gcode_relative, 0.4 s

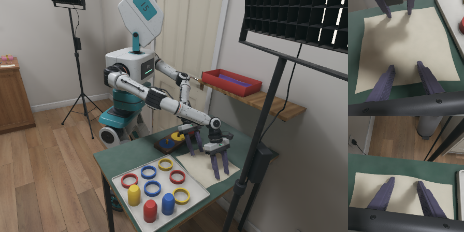R 696 -346 19, 36 -30 -88, -63 -77 0, 55. L 545 -223 19, 48 -39 -78, -63 -77 0, 55. Base. Camera 623 -1126 723, -22 85 -48, 96 29 8

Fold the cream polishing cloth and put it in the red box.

T1 G91 G1 X0.2 Y0.1 Z-3.2
T2 G91 G1 X1.3 Y-0.7 Z-2.2
